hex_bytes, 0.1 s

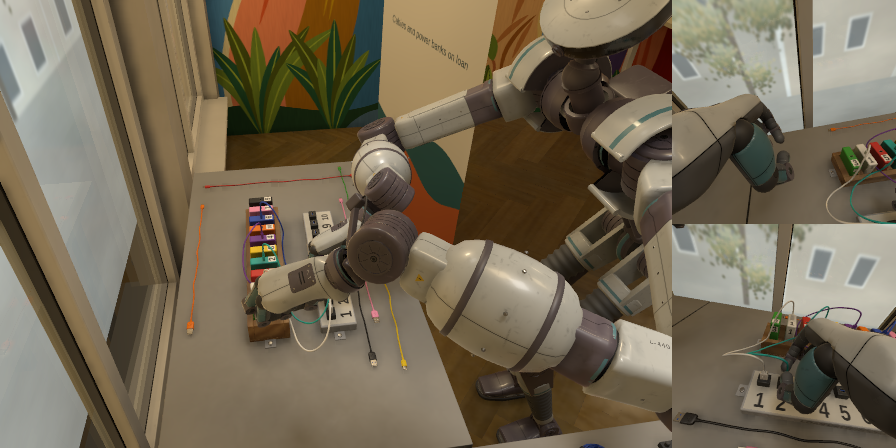R -14 813 809, -6 92 -39, -100 -6 2, 0, tips 23 46 133, 28 67 137, 9 55 79. L -88 641 585, -17 93 33, 95 6 31, 6, tips 24 -39 133, 26 -77 135, 9 -54 93. Base. Camera 880, 0 61 79, 100 0 0

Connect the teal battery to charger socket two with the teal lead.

7F67FF81A800800800FFF800800800800800800800800800800800800800800800F32800800800800800800800800800800800800
